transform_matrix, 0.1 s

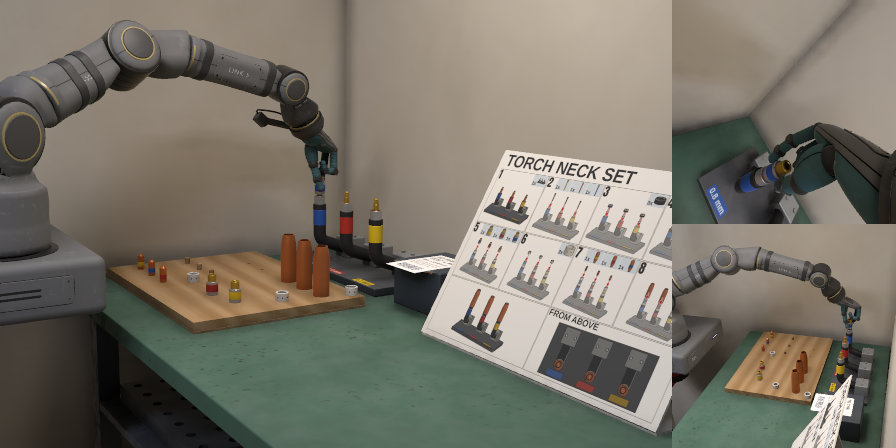R 679 195 162, 0 0 -100, 95 30 0, 2, tips 1 28 105, 24 47 105, 6 38 59. Base. Camera -169 -1265 396, 51 84 -18, 86 -52 1
matrix: -0.302 0.953 -0.002 0.679 0.953 0.302 0.001 0.195 0.002 -0.002 -1.000 0.162; gripper: 0.002; thumb: 0.001 0.028 0.105; index: 0.024 0.047 0.105; middle: 0.006 0.038 0.059
base: 0.000 0.000 0.000

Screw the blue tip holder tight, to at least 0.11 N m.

gripper: 0.000; thumb: 0.012 0.036 0.104; index: 0.018 0.038 0.102; middle: 0.006 0.037 0.058
